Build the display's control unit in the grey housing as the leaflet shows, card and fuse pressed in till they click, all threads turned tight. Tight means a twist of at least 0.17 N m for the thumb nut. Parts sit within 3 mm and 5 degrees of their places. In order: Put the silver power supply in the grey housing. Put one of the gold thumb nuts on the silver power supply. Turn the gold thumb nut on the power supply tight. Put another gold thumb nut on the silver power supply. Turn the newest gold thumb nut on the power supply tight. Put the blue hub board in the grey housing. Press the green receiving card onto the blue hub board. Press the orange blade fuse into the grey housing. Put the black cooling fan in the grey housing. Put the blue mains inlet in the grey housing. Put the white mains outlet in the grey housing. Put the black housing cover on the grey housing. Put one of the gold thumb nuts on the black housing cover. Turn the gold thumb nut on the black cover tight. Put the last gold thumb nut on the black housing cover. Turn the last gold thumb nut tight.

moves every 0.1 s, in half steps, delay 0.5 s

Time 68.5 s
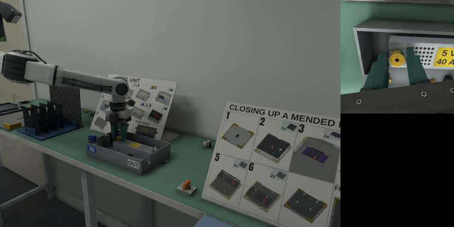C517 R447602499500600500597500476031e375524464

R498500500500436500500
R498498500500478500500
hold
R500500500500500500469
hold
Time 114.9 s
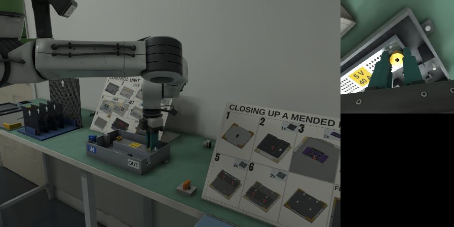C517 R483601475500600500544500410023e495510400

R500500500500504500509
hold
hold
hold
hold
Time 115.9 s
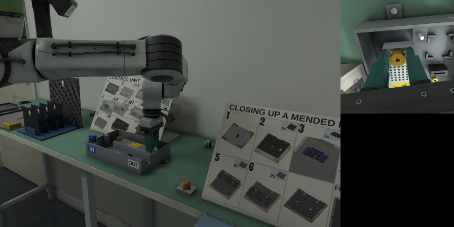C517 R484602475500600500454500411032e495510400

R500500500500388500500
R500500500500388500500
R498498500500388500500
R498498500502388500500
R500500500502388500500
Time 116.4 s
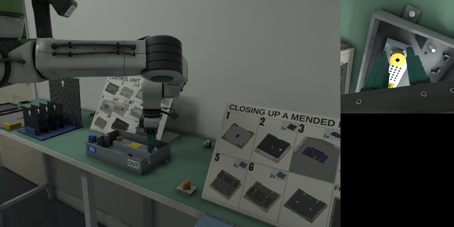C517 R483601475500600500507500400032e495510401

R500500500500390500500
R500500500500390500500
R500498500500388500500
R500498498500388500500
R500498500500388500500
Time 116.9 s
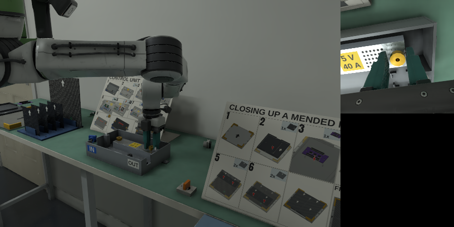C517 R483601475500600500590500457032e495510400

R500500500500388502500
R500500500500388502500
R500500500500390500500
R500498500500390500500
R500498500500388500500
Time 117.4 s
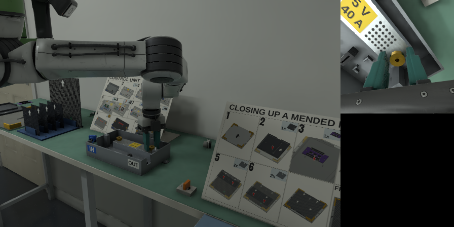C517 R483601475500600500583500556032e495510400

R500500500500388500500
R500500500500388500500
R500500500500396500500
R500498500500436500500
R500500500500476500500
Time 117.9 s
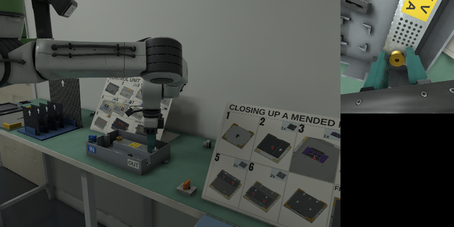C517 R483602475500600500493500600032e495511400

hold
R500500498500500500469
hold
R500498500
hold
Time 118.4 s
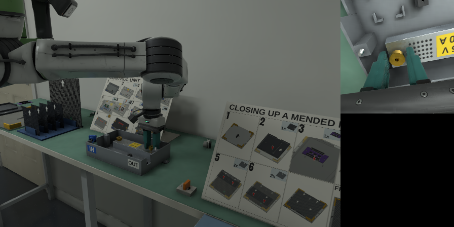C517 R483602475500600500417500556032e495511400

hold
hold
hold
hold
hold
hold
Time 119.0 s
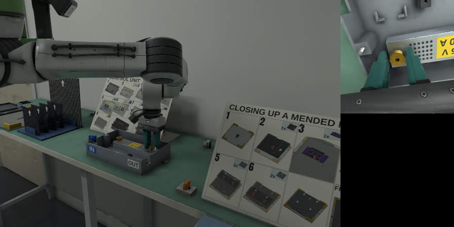C517 R483602475500600500416500554026e495511400

R500500500500548500500
R500500500500594500500
R500500500500610500500
R500500500500610500500
R500500500500612500500
R500500500500612500500
R500500500500612500500
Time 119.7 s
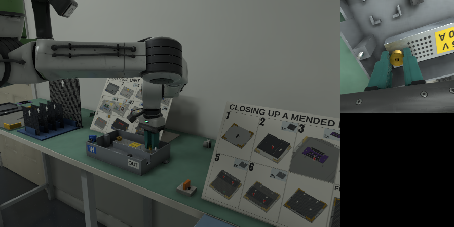C517 R483602475500600500431500573023e495511400

R500500500498612500500
R500500500498612500500e500504502
R500500500500612500500
R500500500500612500500
R500500500500612500500
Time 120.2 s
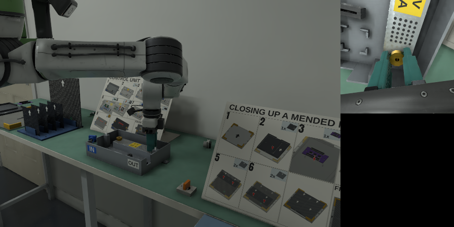C517 R483602475500600500528500596023e495511400

R500500502500610498500
R500500502500610498500
R500500502500612500500
R500500500500612500500
R500500500500612500500
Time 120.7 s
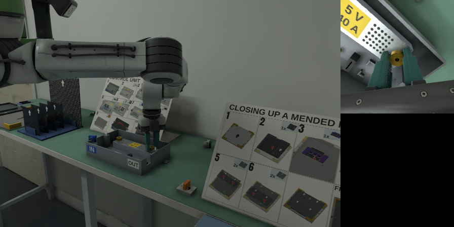C517 R483602475499600500597501523023e495511400

R500500500500612500500
R500500500500612498500
R500500500498612500500
R500500500498612500500
R500500500500604500500e500504500
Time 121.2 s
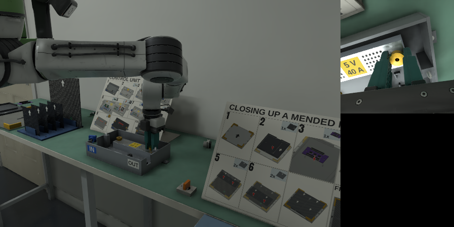C517 R483602475499600500569500428023e495510400

R500500500500564500500
R500500500500524500510
R500500500500504500508
hold
hold
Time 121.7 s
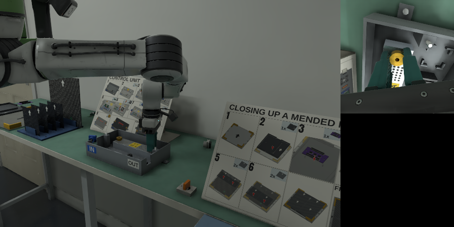C517 R483602475500600500472500404023e495510401

hold
hold
R500500500500492500500
R500500500500454500500
R500498500500412500500
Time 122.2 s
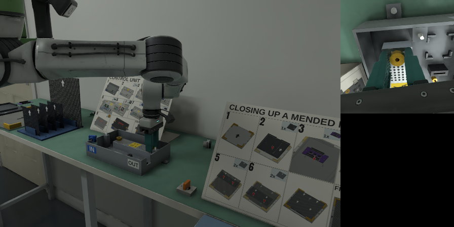C517 R483602475500600500455500411031e495510400

R500498500500392500500
R500500500500388500500
R498500500500388500500
R498498500500388500500
R500498500502388500500
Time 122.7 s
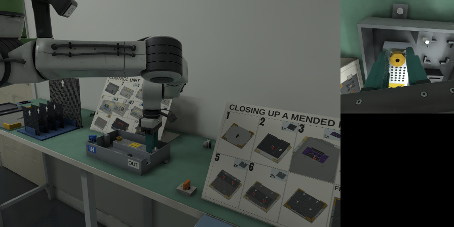C517 R483602475499600500477500403031e495510400

R500500500502390500500
R500500500500390500500
R500500500500388500500
R500498500500388500500
R500498500500388500500
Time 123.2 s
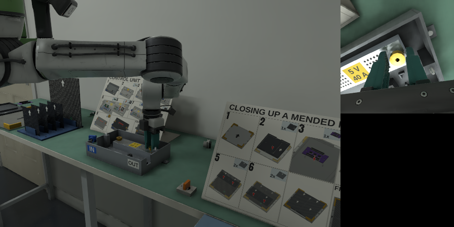C517 R483602475500600499573500431031e495511401

R500498500500388500500
R500500500500390502500
R500500500500390502500
R500500500500388500500
R500500498500388500500
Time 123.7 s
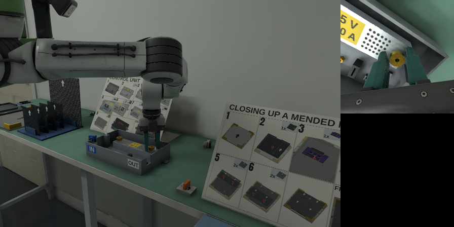C517 R483602475500600500596500528031e495511400

R500498500500388500500
R500498500500388500500
R498500500500388500500
R500500500500388500500
R500500500500396502500
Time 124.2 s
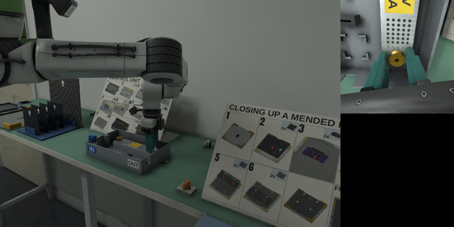C517 R483602475500600500524500597031e495511400

R500498500500436502500
R500498500500478500500
hold
R500500500500500500469
hold
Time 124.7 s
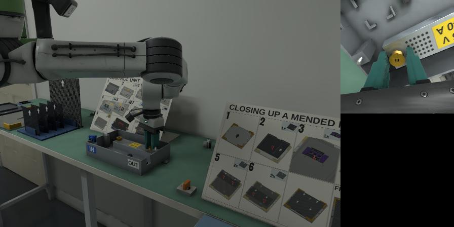C517 R483602475500600500428500569031e495511400

hold
hold
hold
hold
R500500498500508500500
R500500498500546500500
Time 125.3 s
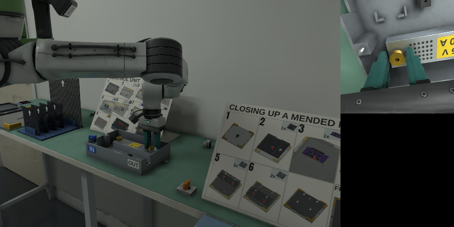C517 R483602475499600500416500554031e495511400

R498500498500588498500
R498500500500608498500
R498500500500612500500
R498500500500612500500
R498500500500612500500
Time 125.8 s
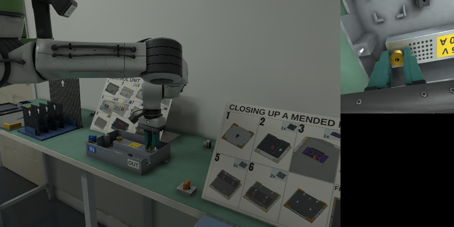C517 R483602475499600500420500560024e495511400

R498500500500612500500
R498500500500610500500
R498500500500610500500
R498500500500612500500
R498500502500612500500
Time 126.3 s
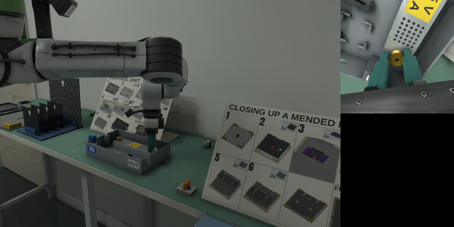C517 R484602475500600500508500600024e495511400

R500500502500612500500
R500500502500612500500e500508500
R500500502500612500500
R500500502500612500500
R500500502500612498500
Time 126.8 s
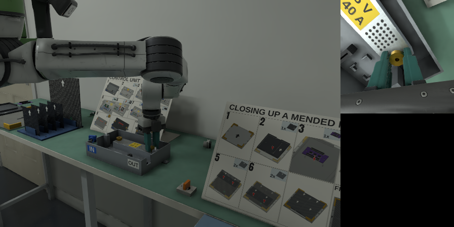C517 R483602475500600500590500543024e495510400

R500500502500612498500
R500500502500612498500
R502500502500612498500
R502500500500610500500
R502500500500610500500
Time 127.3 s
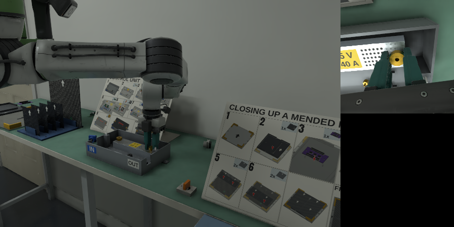C517 R483602475499600499583500444024e495511400

R502500500500604498500
R502500500500566498500
R502500500500524500510
R502500500500504500508
hold
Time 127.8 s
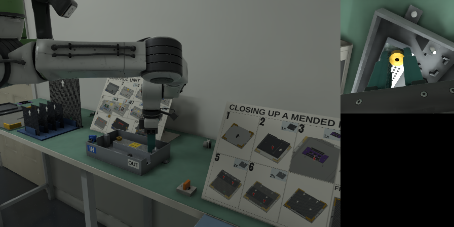C517 R483602475499600500493500400024e495511400

R500500500
hold
hold
hold
hold
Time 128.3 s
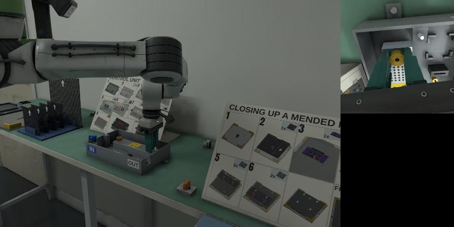C517 R483602475500600500454500411030e495510400

hold
R500498500500456500500
R500496500500414500500
R500496500500398500500
R500498498500396500500
R500500500500394500500
R500500500500396500500
R500500500500396500500
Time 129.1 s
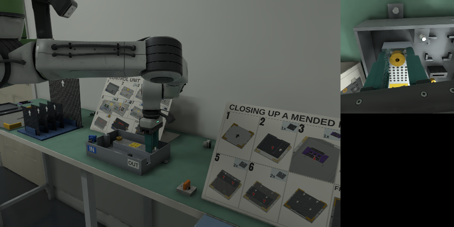C517 R483602475500600500466500406032e495510400

R498500500500396500500
R498498500500396500500
R500498500500394502500
R502500500500394502500
R500500500502396500500
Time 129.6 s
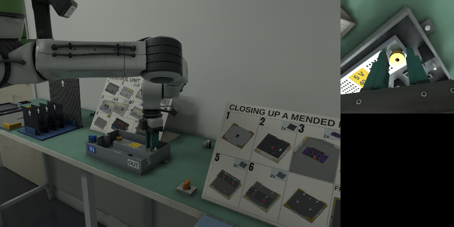C517 R483602475500600500559500419032e495511400

R498498500502396500500
R500498500500396500500
R500500500500396500500
R500500500500402500500
R500500500500440500500
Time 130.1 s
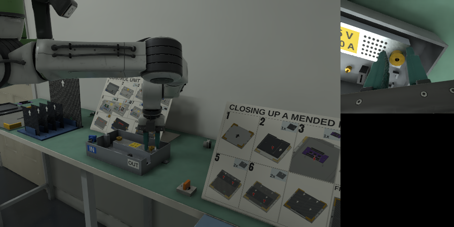C517 R483602475500600499600500505032e495511400

R500498500500478500500
hold
R500500500500500500469
R500500500
hold
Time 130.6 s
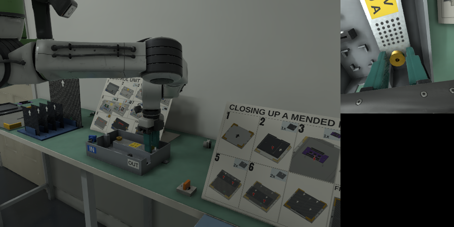C517 R483602475500600500554500584032e495511400

hold
hold
hold
hold
hold
